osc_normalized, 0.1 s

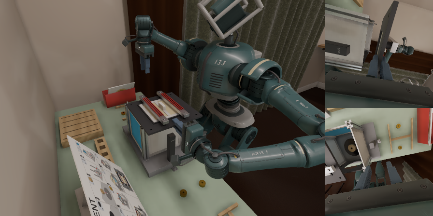R 364 -186 302, 1 -1 -100, 1 -100 1, 40. L 411 181 229, 0 -100 -1, 0 -1 100, 8. Base. Camera 697 615 626, -40 -74 -54, -88 47 0

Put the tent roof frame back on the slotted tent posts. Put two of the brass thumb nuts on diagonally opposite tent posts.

[0.000, 0.000, 0.000, 0.000, 0.000, 0.000, 0.27, -0.014, -0.117, 0.001, 0.000, 0.000, 0.000, 1.00, 0.000, 0.000, 0.000]
